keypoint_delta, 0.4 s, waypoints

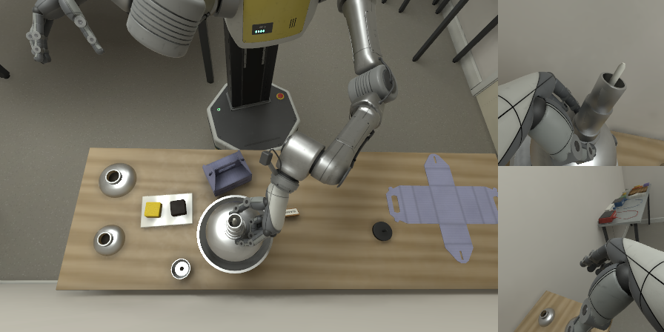R -385 473 453, 18 58 -79, -98 1 -22, 104, tips 9 -10 133, 25 112 135, 7 113 135, -11 113 131. L -6 640 92, -77 61 -18, -27 -6 96, 31, tips 13 -17 134, 17 -80 135, 7 -48 68, -11 -47 60. Camera 845, 3 93 36, 100 -4 0

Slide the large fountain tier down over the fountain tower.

R501500500499500500499499500 L500511500504500485496499514t503474495i503526493m500500500r500500500
